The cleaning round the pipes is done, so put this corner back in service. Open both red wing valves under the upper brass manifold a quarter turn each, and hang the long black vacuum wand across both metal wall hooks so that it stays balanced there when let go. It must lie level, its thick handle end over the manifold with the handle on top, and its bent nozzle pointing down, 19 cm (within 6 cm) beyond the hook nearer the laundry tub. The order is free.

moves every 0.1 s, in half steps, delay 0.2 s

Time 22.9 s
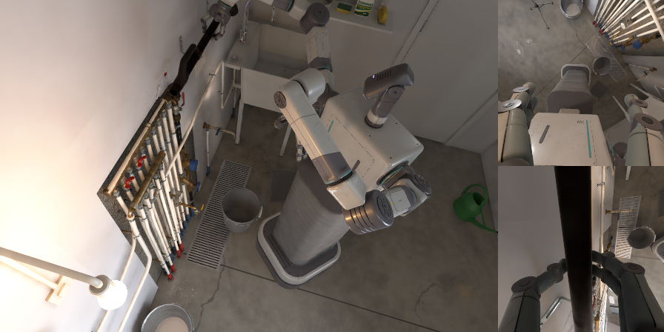C556 R469715567460591508588541476025t500476645i512518646m488518646e584686566 L547700408500600500451500587126t500575645i512426647m488426647e592683336

R498518501
R502516499
R504512498
R504510498
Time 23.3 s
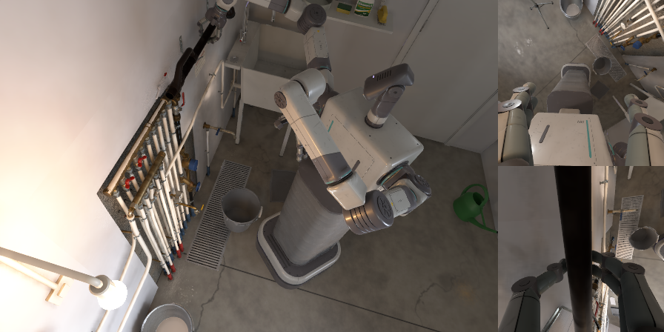C556 R467720568460591508588541476025t500476645i512518646m488518646e582688566 L547700408500600500451500587126t500575645i512426647m488426647e592683336

R504506498
R504502498
Rt500524491i500482493m500481493
hold
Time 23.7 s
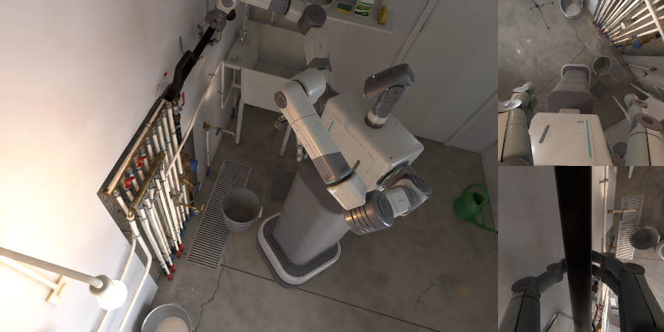C556 R467722568460591508588541475025t500476645i512518646m488518646e583688567 L547700408500600500451500587126t500575645i512426647m488426647e592683336

hold
R504494498
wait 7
R504496498t500517494i500487495m500487495
R504498498t500505499i500496499m500496499
R505500497t500499500i500501500m500501500
Rt500499500i500501500m500501500
